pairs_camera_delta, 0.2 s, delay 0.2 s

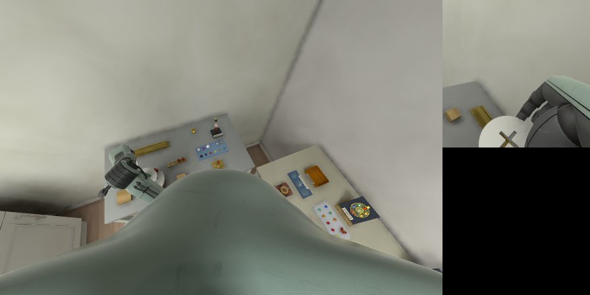R -422 74 689, -10 31 95, -65 -74 17, 54, tips 19 5 149, 19 101 150, 8 54 76, -13 51 67. Base. Camera 1718, 0 -49 -87

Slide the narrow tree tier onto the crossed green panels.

position x=+18 y=+13 z=+5 rotation rx=+1.0 ry=-0.3 rz=-2.7 grip=-15 thumb thumb_x=+1 thumb_y=+16 thumb_z=+0 index index_x=+1 index_y=-16 index_z=-1 middle middle_x=+0 middle_y=-1 middle_z=+1 ring ring_x=+0 ring_y=+0 ring_z=+0 | base forward=+0 left=+0 turn_left=+0.0
